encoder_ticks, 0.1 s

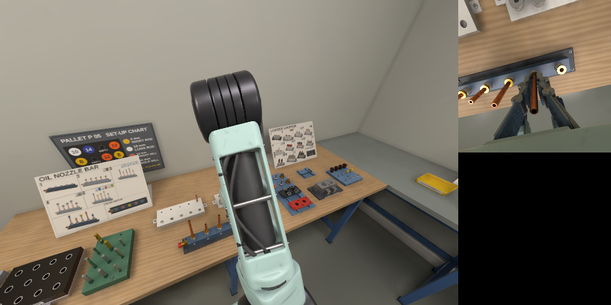R joints -11 27 -24 129 23 28 -32, 393 -69 94, 0 0 -100, 0 -100 0, 12. Torso joints 404. Base. Camera 2 102 739, 77 -31 -55, -37 -93 0
1928,2350,1773,3513,2310,2372,1685,12,404,0,0,2048

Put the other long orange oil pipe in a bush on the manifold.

1928,2351,1774,3514,2310,2370,1685,26,404,0,0,2048
